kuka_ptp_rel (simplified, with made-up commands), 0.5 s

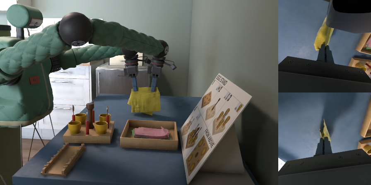R joints 114 19 -110 90 -61 83 54, 778 46 139, -14 -2 -99, 16 -99 0, 3. L joints 104 34 -93 114 94 -90 89, 688 32 139, 14 3 -99, 16 -99 0, 3. Torso joints 462. Base. Camera 994 -1276 419, -21 95 -22, 98 22 2

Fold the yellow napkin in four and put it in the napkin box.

R: PTP_REL {A1 0.50, A2 1.35, A3 0.37, A4 -3.51, A5 0.31, A6 2.91, A7 -4.04}
R: GRIP(0.0)
L: PTP_REL {A1 1.18, A2 -3.98, A3 0.52, A4 -5.80, A5 1.49, A6 -0.81, A7 -1.80}
L: GRIP(0.0)
